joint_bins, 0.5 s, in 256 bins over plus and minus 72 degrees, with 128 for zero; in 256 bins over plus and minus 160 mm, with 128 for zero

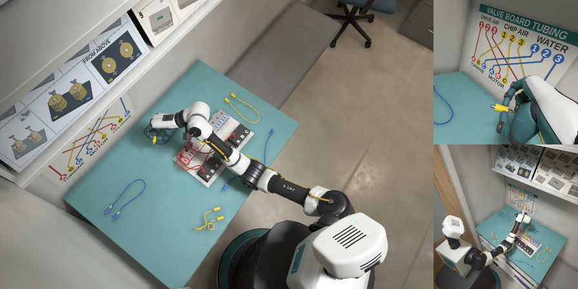R joints 58 11 78 36 -76 -2, 722 -217 162, 28 39 -88, 92 16 36, 2, tips 18 33 107, 21 55 110, 7 45 64, -10 43 57, -22 42 51. Torso joints 278. Base. Camera 344 182 1272, 12 -39 -91, -92 -40 5

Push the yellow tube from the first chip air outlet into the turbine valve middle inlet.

118 153 158 176 118 86 0 128 128 128 127 127 127 128 128 128 128 128 128 128 128 128 128 128 128 128
